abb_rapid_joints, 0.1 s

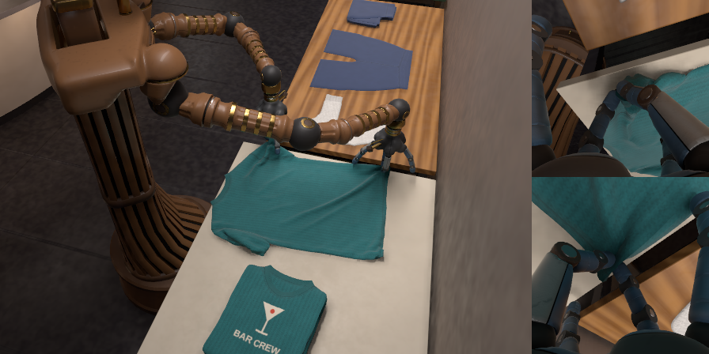R joints 36 77 -87 48 79 -84 -43, 871 -423 842, 0 0 -100, 57 82 0, 1, tips 0 -23 176, 116 0 177, 0 -3 176, -115 0 177. L joints 19 76 -97 112 75 -83 -96, 511 -99 865, -3 -10 -100, 98 -18 -1, 0, tips 0 6 180, 115 0 177, -2 -14 181, -115 0 177. Torso joints 301. Base. Camera -85 -1454 2131, 27 64 -72, 92 -39 0
T_ROB_R: MoveAbsJ [36.4,77.4,-87.2,48.2,78.6,-83.5,-43.3], vmax, fine, tool0;
T_ROB_R: g_MoveTo 0.5;
T_ROB_R: Set_thumb [0.0,-23.1,175.7];
T_ROB_R: Set_index [115.8,0.1,177.0];
T_ROB_R: Set_middle [0.4,-3.0,175.6];
T_ROB_R: Set_ring [-115.3,0.0,177.0];
T_ROB_L: MoveAbsJ [19.2,76.2,-96.9,112.5,75.4,-83.3,-96.2], vmax, fine, tool0;
T_ROB_L: g_MoveTo 0.3;
T_ROB_L: Set_thumb [0.0,6.2,180.4];
T_ROB_L: Set_index [114.9,0.0,177.1];
T_ROB_L: Set_middle [-1.7,-13.7,181.3];
T_ROB_L: Set_ring [-114.5,0.0,177.4];
Set_torso [300.9];
Set_base [0.0,0.0,0.0];

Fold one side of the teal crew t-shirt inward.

T_ROB_R: MoveAbsJ [36.1,77.5,-87.0,47.7,78.6,-83.6,-43.5], vmax, fine, tool0;
T_ROB_R: g_MoveTo 0.0;
T_ROB_R: Set_thumb [0.0,-3.7,164.1];
T_ROB_R: Set_index [115.4,0.1,177.1];
T_ROB_R: Set_middle [-0.5,-32.0,151.2];
T_ROB_R: Set_ring [-115.9,0.0,176.8];
T_ROB_L: MoveAbsJ [19.3,76.7,-96.8,112.2,75.6,-84.0,-95.9], vmax, fine, tool0;
T_ROB_L: g_MoveTo 0.0;
T_ROB_L: Set_thumb [0.0,-8.9,171.5];
T_ROB_L: Set_index [115.0,0.0,177.0];
T_ROB_L: Set_middle [0.3,10.7,166.9];
T_ROB_L: Set_ring [-114.7,0.0,177.3];
